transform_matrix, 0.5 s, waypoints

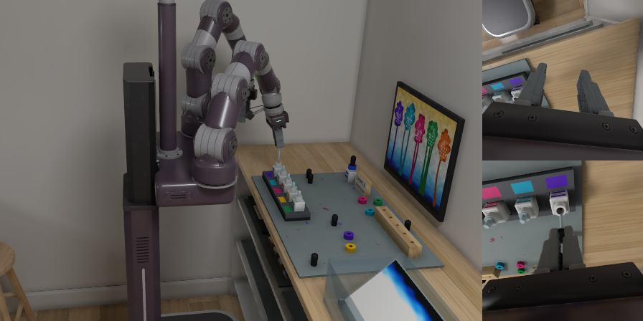R 358 211 161, 23 1 -97, -5 100 0, 9. L 256 387 204, 0 0 -100, 45 89 0, 46. Base. Camera -152 -1610 898, 18 90 -40, 98 -18 4
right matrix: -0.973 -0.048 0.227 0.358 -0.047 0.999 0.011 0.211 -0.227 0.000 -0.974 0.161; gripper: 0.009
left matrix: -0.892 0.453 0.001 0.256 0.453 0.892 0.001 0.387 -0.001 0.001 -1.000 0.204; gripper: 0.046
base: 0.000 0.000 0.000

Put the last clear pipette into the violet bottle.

right matrix: -0.973 -0.048 0.227 0.357 -0.046 0.999 0.011 0.210 -0.227 0.000 -0.974 0.123; gripper: 0.006
left matrix: -0.892 0.453 0.001 0.256 0.453 0.892 0.001 0.387 0.000 0.002 -1.000 0.204
